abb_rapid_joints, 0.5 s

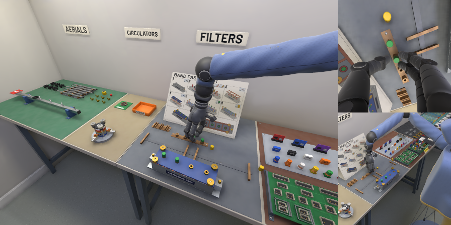R joints 110 12 -112 99 -67 21 25, 721 84 36, -7 5 -100, -87 48 9, 18, tips 0 -21 176, 15 19 178, -15 19 178. Torso joints 594. Camera 141 26 576, 78 27 -57, 32 -95 0
MoveAbsJ [110.1,12.3,-112.3,98.7,-66.8,20.7,25.3], vmax, fine, tool0;
g_MoveTo 18.0;
Set_thumb [0.0,-21.2,176.3];
Set_index [15.2,19.3,177.8];
Set_middle [-15.2,19.4,178.2];
Set_torso [594.4];

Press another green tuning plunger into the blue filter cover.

MoveAbsJ [110.0,12.3,-112.3,98.7,-66.7,20.6,25.3], vmax, fine, tool0;
g_MoveTo 7.4;
Set_thumb [0.0,-15.7,176.3];
Set_index [15.2,13.2,177.9];
Set_middle [-15.2,12.7,178.2];
